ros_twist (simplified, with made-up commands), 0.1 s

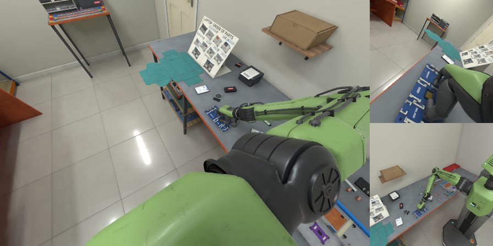R 346 -448 5, 5 0 -100, 100 1 5, 22, tips 16 21 107, 16 73 108, 6 45 64, -10 42 57. Base. Camera 108 -37 662, 44 -27 -86, -53 -85 0

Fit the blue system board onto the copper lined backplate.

twist: {linear: {x: 0.000, y: -0.006, z: 0.105}, angular: {x: 0.00, y: 0.04, z: 0.01}}
gripper: {position: 0.007}
thumb: {thumb_x: 0.000, thumb_y: 0.000, thumb_z: 0.000}
index: {index_x: 0.000, index_y: 0.000, index_z: 0.000}
middle: {middle_x: 0.000, middle_y: 0.000, middle_z: 0.000}
ring: {ring_x: 0.000, ring_y: 0.000, ring_z: 0.000}
cmd_vel: {linear: {x: 0.000, y: 0.000}, angular: {z: 0.00}}
